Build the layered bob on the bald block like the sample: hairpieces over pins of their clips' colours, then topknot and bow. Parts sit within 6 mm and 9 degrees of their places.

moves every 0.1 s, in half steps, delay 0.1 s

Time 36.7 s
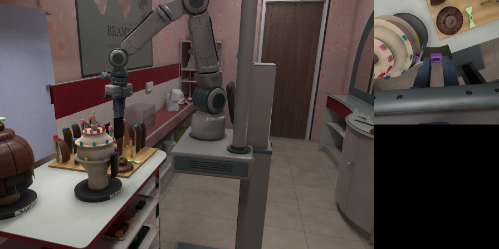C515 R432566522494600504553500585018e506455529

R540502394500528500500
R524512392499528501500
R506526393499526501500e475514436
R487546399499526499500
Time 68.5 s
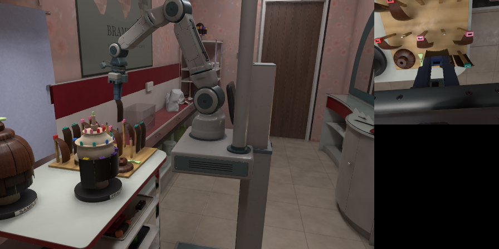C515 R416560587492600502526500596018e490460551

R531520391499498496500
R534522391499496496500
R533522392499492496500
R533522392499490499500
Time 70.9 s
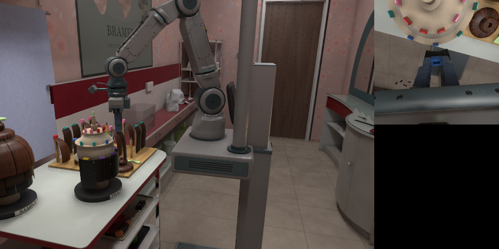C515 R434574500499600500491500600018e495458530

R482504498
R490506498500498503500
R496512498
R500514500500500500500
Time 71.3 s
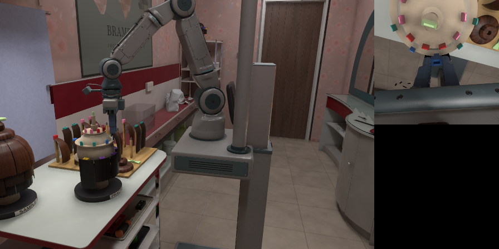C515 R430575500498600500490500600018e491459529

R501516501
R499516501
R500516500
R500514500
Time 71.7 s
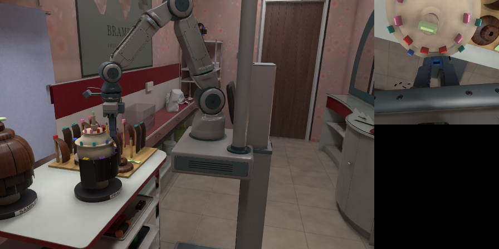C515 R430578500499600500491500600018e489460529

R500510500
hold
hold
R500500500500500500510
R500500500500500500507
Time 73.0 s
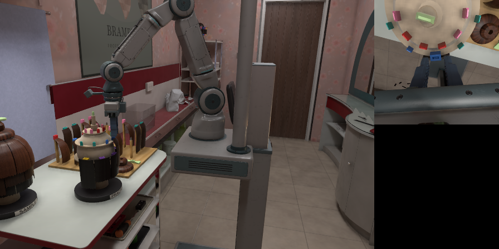C515 R432575501498600500491500600029e494458530

R438490589
R423494581500500503500
R413502571500504503500
R408512565500510503500
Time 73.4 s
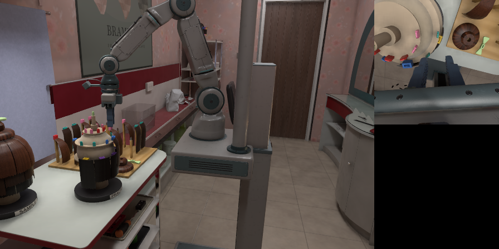C515 R422572517497600500491500600029e491459534

R406522564500514503500
R409530564500518503500
R413540560500520503500
R415546558501522504500
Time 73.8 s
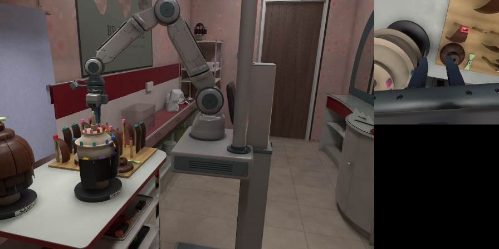C515 R402577532495600500502500600029e473468539

R415548558500520506500
R416548560500520506500
R415548561500522503500
R418546556500522503500
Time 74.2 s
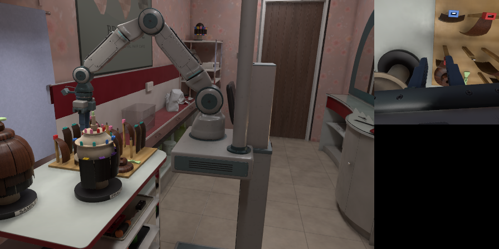C515 R385587545493600501516500599029e458479543

R434538543500516503500
R455526531501512504500
R477512516
hold
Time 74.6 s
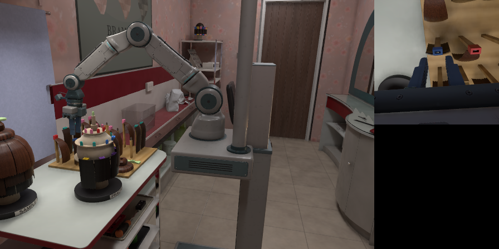C515 R373594553492600502526500597029e451487545

hold
R501498499500500500500
R500500500
R500502500
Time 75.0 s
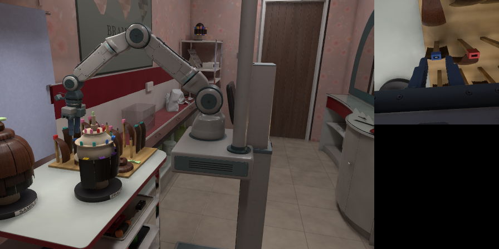C515 R372594553491600502527500596029e451487545

R501518499
R503534497499498499500
R503536497
R500524500
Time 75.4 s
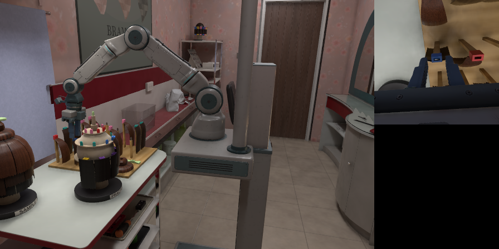C515 R372599553492600502526500597029e449489546

hold
R500502500
hold
R500500500500500500484
hold
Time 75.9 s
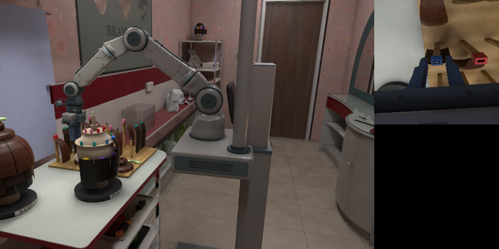C515 R372601553492600502526500597029e448490546

hold
hold
R500500500500500500493
R500500500500500500504
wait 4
R503478500
R504454499
R506420500
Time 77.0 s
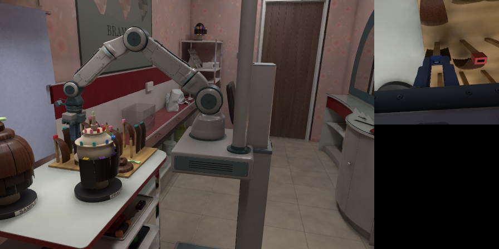C515 R373598553492600502526500597018e450488546

R506398500
R503384500
R506384497
R519392488501500499500
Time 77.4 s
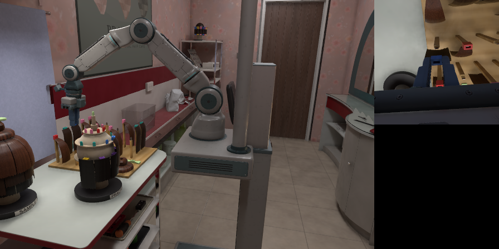C515 R374577553492600502526501597018e458479545

R536402474
R559422458
R576438447500500497500
R587448440499500496500
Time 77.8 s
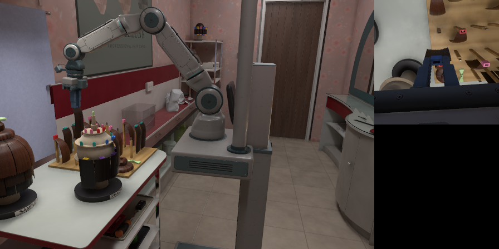C515 R380560548492600502526500597018e467471542

R588450439
R588450439500502497500
R588454439500506497500
R589464437499510496500
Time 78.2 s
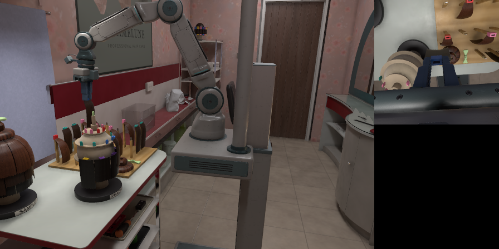C515 R400549534494600502527500596018e488460536

R592478435499512496500
R594492433499514496500
R594502433497518497500
R587504426497520497500
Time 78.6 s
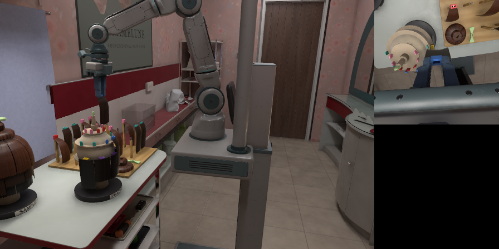C515 R416545522496600501534500594018e500456534

R579504417499520499500
R558508407500520497500
R537520402499518496500
R519552413497514497500
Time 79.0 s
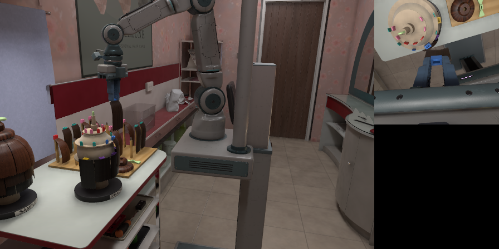C515 R432546505497600501547501588018e510454533

R509582431499512499500
R506600445499510499500
R503600451497508500500
R504584460497506500500
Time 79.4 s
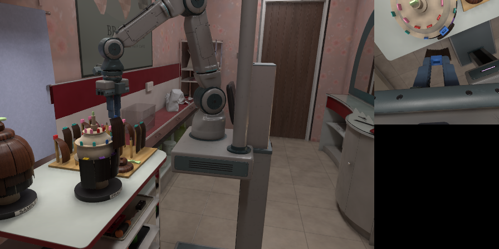C515 R434560489499600501555500583018e500457528

R504558472
R502528487500502500500
R500510497
R500500500
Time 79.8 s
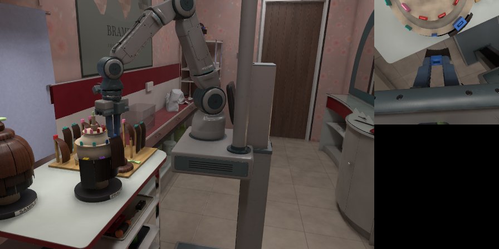C515 R434574483499600500558500581018e491460523

hold
R497498503
R480500514
R464500526
R462504527
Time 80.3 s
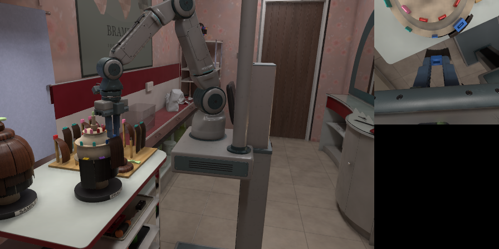C515 R433573484499600500558501581018e490460523

R471504519
R484506509
R491506505
R497510503
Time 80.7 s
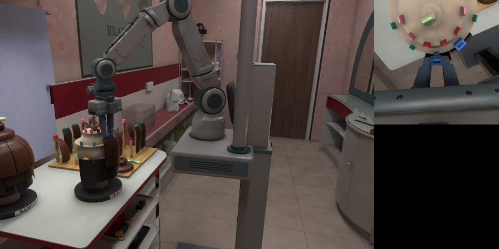C515 R427575488499600500558500581018e487462524

R499514501499500501500
R500516500
R500516500
R500516500
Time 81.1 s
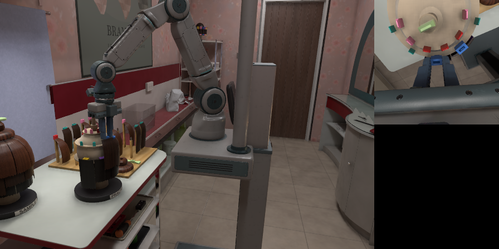C515 R427577488499600499558501581018e485462524

R500516500
hold
hold
hold
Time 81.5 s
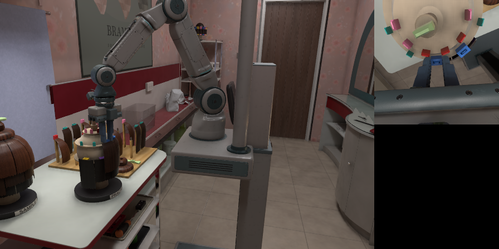C515 R427580488499600499558501581018e484463523

R500500500500500500510
R500500500500500500507
hold
hold
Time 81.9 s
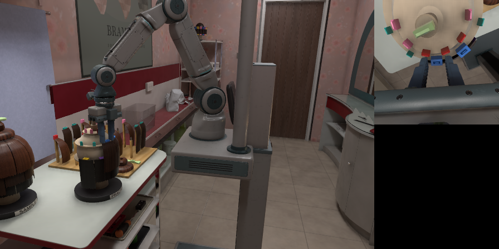C515 R427580488499600499558501581026e484463523

hold
hold
R513478496
R524460499500500500504
R530462532501500501500
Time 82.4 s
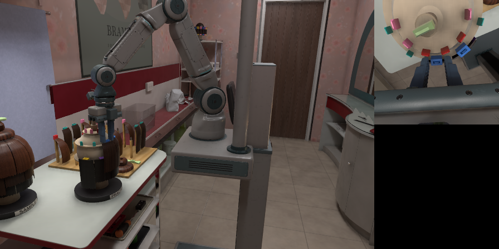C515 R428577488499600499558501581025e488461524

R528480576
R518494604
R512500612501500501500
R507504612
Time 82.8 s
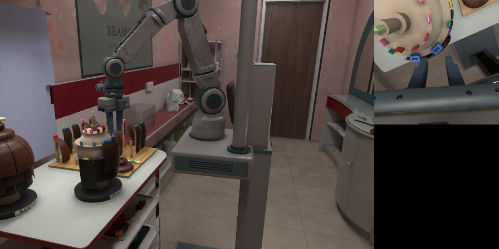C515 R433573500498600500558501581029e495458529

R503506610
R500512610501498501500
R500518610503494503500
R503520608503488503500
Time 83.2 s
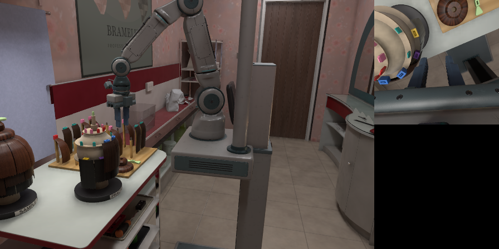C515 R434575526497600501557501582029e499456536

R503520608501486501500
R501522609501484501500
R501522609501484501500
R501522609503484503500
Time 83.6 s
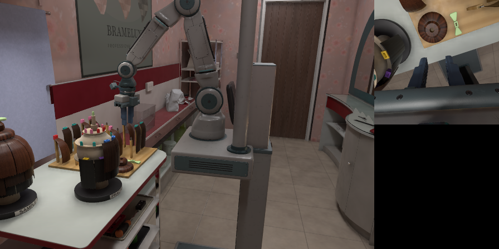C515 R435579545495600501550501587029e498457540

R501520609503482503500
R501520609503482503500
R500520608501484501500
R500520608501484501500
